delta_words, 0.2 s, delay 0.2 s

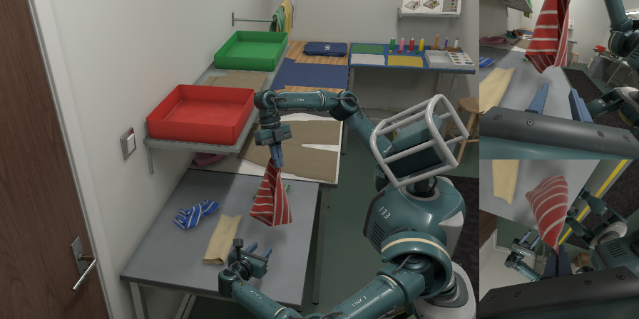R 107 736 1215, 19 92 -34, 88 0 47, 2. L 46 952 1056, 47 19 86, 88 -1 -47, 40. Base. Camera 1095, -1 51 86, 100 3 0

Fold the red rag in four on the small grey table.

R tipaway 0 close 2 B500500500
